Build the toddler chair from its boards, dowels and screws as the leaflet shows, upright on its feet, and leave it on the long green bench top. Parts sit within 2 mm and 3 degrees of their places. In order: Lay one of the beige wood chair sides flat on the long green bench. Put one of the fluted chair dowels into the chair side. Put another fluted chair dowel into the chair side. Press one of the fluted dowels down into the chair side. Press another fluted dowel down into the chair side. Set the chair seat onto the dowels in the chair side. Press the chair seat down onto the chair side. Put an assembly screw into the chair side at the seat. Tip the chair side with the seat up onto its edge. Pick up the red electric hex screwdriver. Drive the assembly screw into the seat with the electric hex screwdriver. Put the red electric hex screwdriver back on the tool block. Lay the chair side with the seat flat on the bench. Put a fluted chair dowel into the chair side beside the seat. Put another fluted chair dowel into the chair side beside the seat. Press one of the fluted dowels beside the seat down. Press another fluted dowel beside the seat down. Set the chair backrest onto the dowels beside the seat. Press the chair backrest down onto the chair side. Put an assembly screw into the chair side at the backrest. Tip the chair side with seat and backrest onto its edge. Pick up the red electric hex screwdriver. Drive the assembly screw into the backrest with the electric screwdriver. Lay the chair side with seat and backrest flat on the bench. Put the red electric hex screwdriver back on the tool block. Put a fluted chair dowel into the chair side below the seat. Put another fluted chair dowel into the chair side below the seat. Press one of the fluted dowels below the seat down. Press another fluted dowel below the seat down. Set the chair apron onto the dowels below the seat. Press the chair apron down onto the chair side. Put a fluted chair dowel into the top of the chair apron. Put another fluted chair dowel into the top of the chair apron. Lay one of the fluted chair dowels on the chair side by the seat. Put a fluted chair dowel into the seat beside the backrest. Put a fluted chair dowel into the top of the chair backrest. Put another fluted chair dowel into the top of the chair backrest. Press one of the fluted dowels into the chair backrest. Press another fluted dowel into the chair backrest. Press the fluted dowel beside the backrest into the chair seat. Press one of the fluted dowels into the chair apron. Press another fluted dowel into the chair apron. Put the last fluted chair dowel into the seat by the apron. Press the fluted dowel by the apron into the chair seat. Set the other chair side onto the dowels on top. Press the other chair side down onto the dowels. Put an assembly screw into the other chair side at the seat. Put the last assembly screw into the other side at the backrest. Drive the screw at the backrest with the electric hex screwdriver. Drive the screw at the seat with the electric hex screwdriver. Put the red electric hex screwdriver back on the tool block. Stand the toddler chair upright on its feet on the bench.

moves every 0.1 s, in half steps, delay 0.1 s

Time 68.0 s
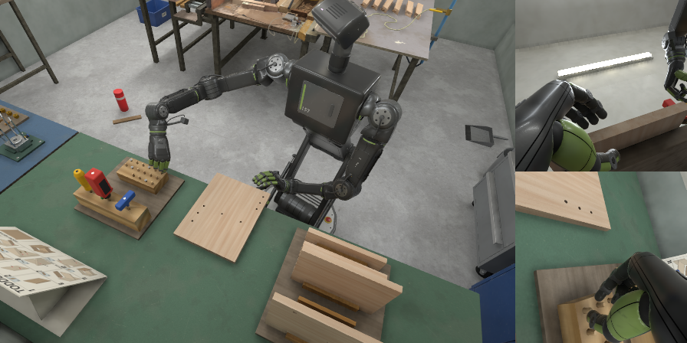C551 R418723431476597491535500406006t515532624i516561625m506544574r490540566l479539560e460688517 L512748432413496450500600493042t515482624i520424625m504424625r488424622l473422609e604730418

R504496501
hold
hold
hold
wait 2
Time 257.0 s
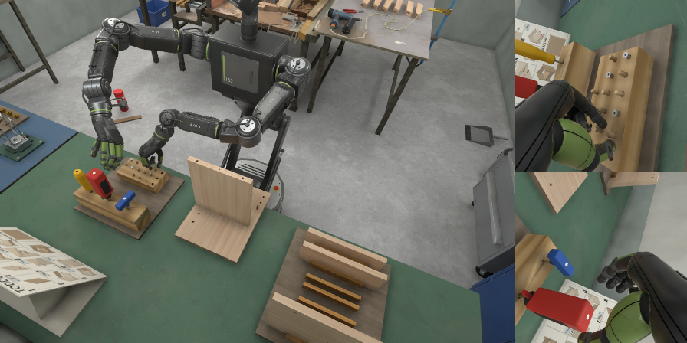C551 R386680402459574447584507446068t515505625i521588625m504588625r487589621l472590609e379632512 L409727435509597476594500535007t515469624i515437625m507456574r490460566l479461559e503676436

L504500501
hold
Lt500497500i500503500
hold
Lt500497500i500504500
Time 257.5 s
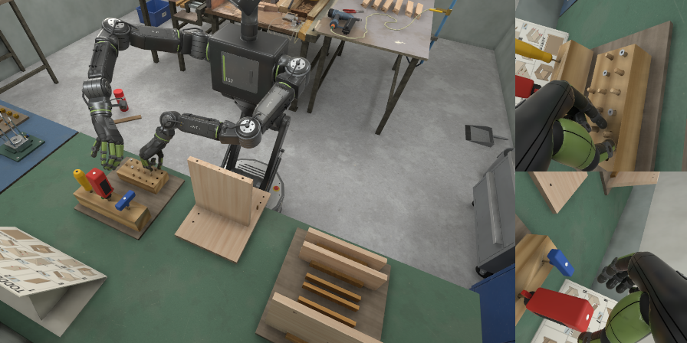C551 R386680402459574447584507446068t515505625i521588625m504588625r487589621l472590609e379632512 L409728435509597476594500534005t515468624i516439625m507456574r490460566l479461559e503677436

L502498501t500497500i500504500
Li500504500
Lt500497500i501505500
Lt500497500i501505500
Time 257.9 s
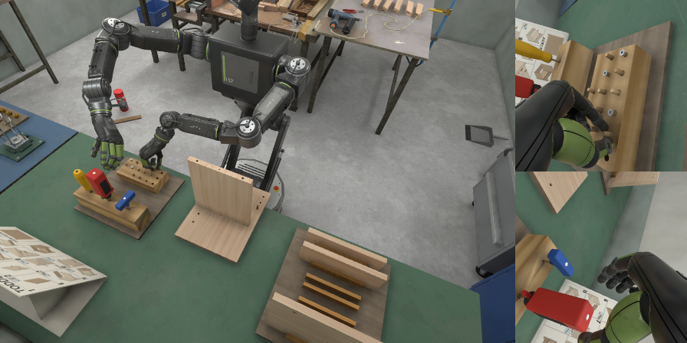C551 R386680402459574447584507446068t515505625i521588625m504588625r487589621l472590609e379632512 L409728435509597476594500534000t515465624i516443626m507456574r490460566l479461559e503677437

Lt500499500i500502499
Lt501495499i501505498m500500498r500499498l500500499
Lt501495498m500500497r500500497l501500497
Lt501493498i501506498m500500497
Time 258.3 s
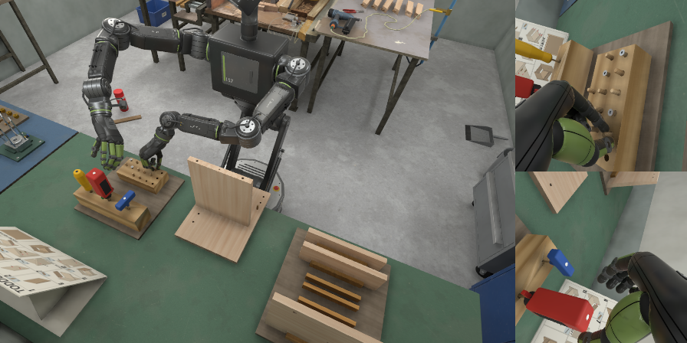C551 R386680402459574447584507446068t515505625i521588625m504588625r487589621l472590609e379632512 L409728435509597476594500534000t515464624i516445625m507456573r490459565l479461559e503677437

Lm500500497r500500497l501500497
Lm500500497r500500497
Lm500500497l500499498
Lm500500497r499499498
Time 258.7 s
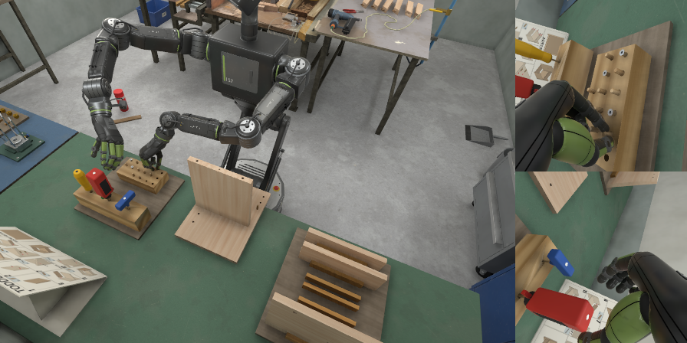C551 R386680402459574447584507446068t515505625i521588625m504588625r487589621l472590609e379632512 L409729435509597476594500534000t515463624i516445625m507456569r491460561l479461555e503677437

hold
hold
hold
hold
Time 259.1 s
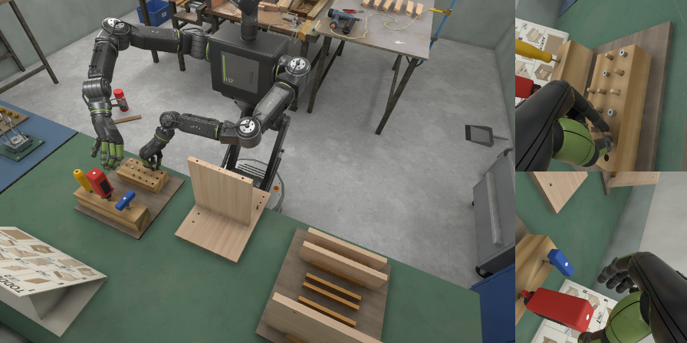C551 R386680402459574447584507446068t515505625i521588625m504588625r487589621l472590609e379632512 L409729435509597476594500534000t515463624i516445625m507456567r490459560l479460554e503677437

hold
L504496501
L504490501
L502486501
L502490501
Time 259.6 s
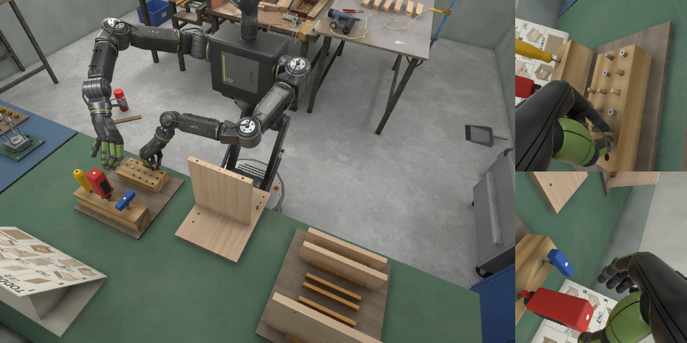C551 R386680402459574447584507446068t515505625i521588625m504588625r487589621l472590609e379632512 L410728435509597476594500535000t515463624i516445625m507456567r490459560l479460554e503677436

hold
L504496501
hold
L502490501t501492498i501508498m500500499r500499499l500499499
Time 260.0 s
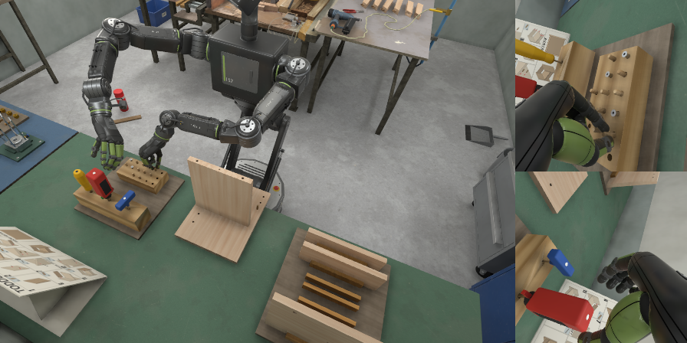C551 R386680402459574447584507446068t515505625i521588625m504588625r487589621l472590609e379632512 L409727435509597476594500534000t515463624i516445625m507456567r490459560l479460554e503677436

L502474501t501490497i501510497m500500498r500499498l500499498
L511458500m500500497r500499498
L535456494t501493498i501508497r500499498l500499498
L560468490t501496499i501505499r500499499l500500499e549486464
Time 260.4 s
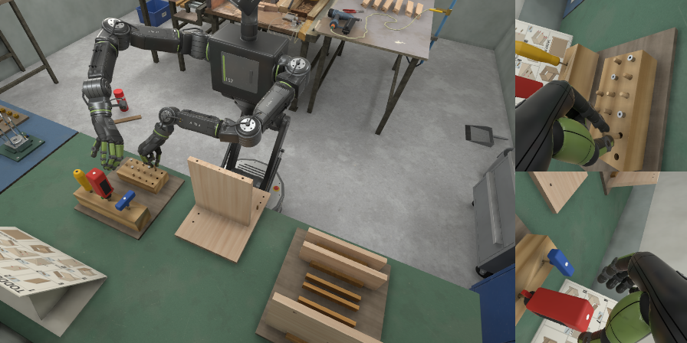C551 R386680402459574447584507446068t515505625i521588625m504588625r487589621l472590609e379632512 L410722435509597475594500534000t515463624i516445626m507456565r490458558l478459553e503674435

L584484484t501495498i501505498m500500501r500500501l501500501e571496457
L600498482t501493498i501507498e588506458
L607506480t501492498i501508497e595508463
L607508480t501491497i501509497r500500499e599506469
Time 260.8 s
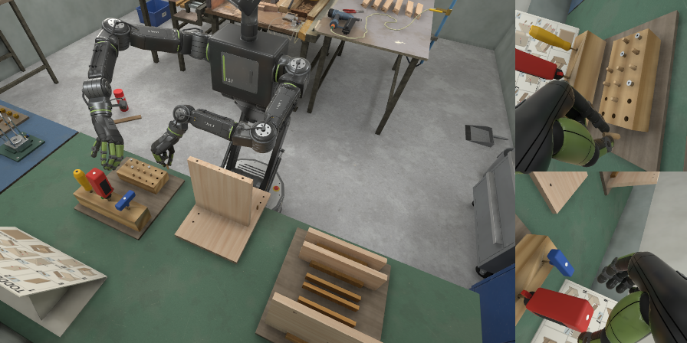C551 R386680402459574447584507446068t515505625i521588625m504588625r487589621l472590609e379632512 L426718432508596475594501534000t515464624i516445626m507456565r490458558l479459553e518674426

L606508482t501490497i502510496m500499499r500499498l500500499e600504476
L606510482m500499498
L607510480l500500499
L607510480
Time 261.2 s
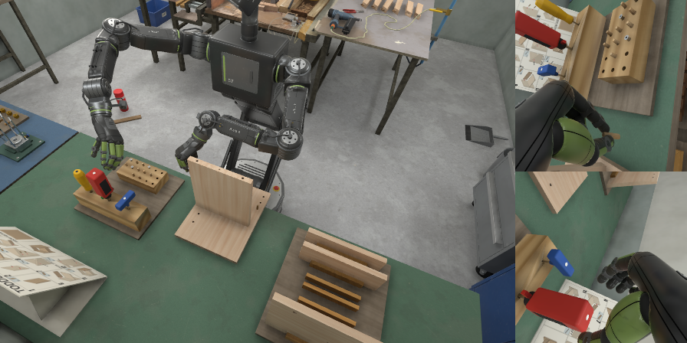C551 R386680402459574447584507446068t515505625i521588625m504588625r487589621l472590609e379632512 L449720428508596475594501534000t515463624i517445625m507455564r490457557l478459552e540675421

L607508480r500500499
L605508480e611488512
L605508480i501509497l500499499e613480519
L604508482t501494498i500506498
